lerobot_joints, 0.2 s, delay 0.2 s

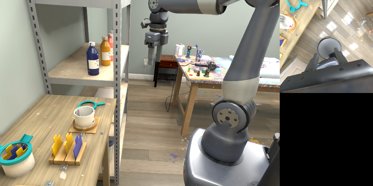R joints 22 9 86 -1 86 -8, 391 -134 300, -1 -1 -100, -23 -97 1, 53. Torso joints 511. Camera 194 591 536, 29 -83 -47, -93 -36 6
{"j1.pos": 21.7, "j2.pos": 8.7, "j3.pos": 86.0, "j4.pos": -0.5, "j5.pos": 85.6, "j6.pos": -8.2, "grip.pos": 48, "t1.pos": 510.6}

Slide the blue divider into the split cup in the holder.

{"j1.pos": 7.1, "j2.pos": 12.8, "j3.pos": 88.4, "j4.pos": 0.0, "j5.pos": 78.7, "j6.pos": 20.5, "grip.pos": 18, "t1.pos": 510.6}
